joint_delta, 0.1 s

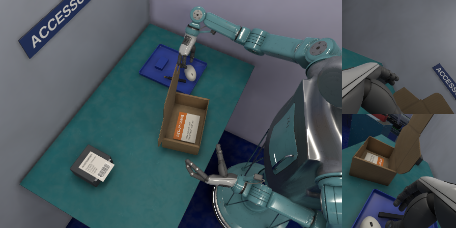R joints 47 40 -9 60 75 -96 -63, 513 -389 907, -14 9 -99, 50 86 1, 32, tips 15 22 124, 21 69 125, 4 69 125. L joints -25 2 -14 135 15 -13 81, 399 96 1024, 60 -79 15, -80 -59 12, 96, tips 15 12 123, 21 -106 124, 4 -106 125. Torso joints 326. Base. Camera 478 452 1902, 6 -49 -87, -98 -17 3

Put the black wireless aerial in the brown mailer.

R547472466436484510389498t500502500i500499500m500500500 L500501500500500500500500
